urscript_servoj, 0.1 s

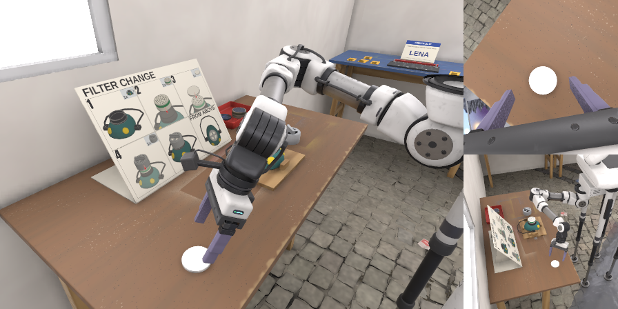R joints 14 102 -88 126 -102 73 67, 546 369 886, 27 33 -91, 77 -64 -1, 90. Torso joints 562. Base. Camera 299 646 1280, 49 -71 -51, -81 -58 2
servoj([0.2404, 1.7750, -1.5381, 2.2041, -1.7837, 1.2804, 1.1630])
rq_move(48)
set_torso([0.562])
set_base([0.000, 0.000, 0.0000])

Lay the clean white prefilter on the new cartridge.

servoj([0.2381, 1.7700, -1.5475, 2.2002, -1.7929, 1.2760, 1.1625])
set_base([0.000, 0.000, 0.0003])
